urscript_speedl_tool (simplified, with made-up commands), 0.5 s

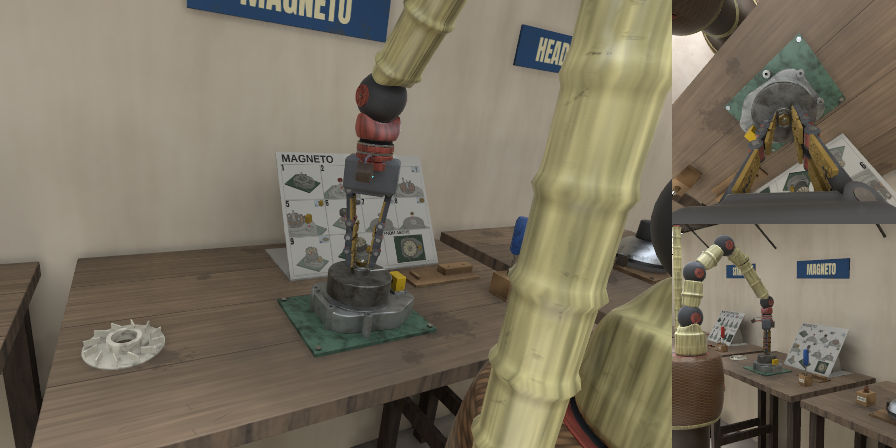R 75 274 701, 0 100 0, -98 0 21, 26. Base. Camera 405, 3 30 95, 100 -10 0

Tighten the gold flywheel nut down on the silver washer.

speedl(in_tool([-0.001, -0.006, -0.001, 0.00, 0.00, -2.01]), a=5)
rq_move(205)
set_base([0.000, 0.000, 0.000])
